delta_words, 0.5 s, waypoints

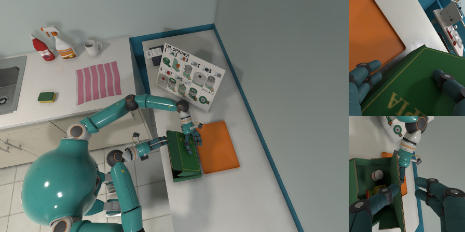R -92 899 327, 76 47 45, 51 -86 3, 26, tips 0 -22 146, 12 21 146, -12 21 147. L 64 1060 356, 26 60 -76, -49 -59 -64, 86, tips 0 53 145, 12 -51 147, -12 -51 147. Base. Camera 1164, -4 89 46, 100 4 0

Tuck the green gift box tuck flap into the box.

R right 1 down 3 tipnear 2 ccw 2 tipright 1 close 2t500503500i500498500m500497500 L right 0 tipaway 0 close 1t500499501i500500500m500500500
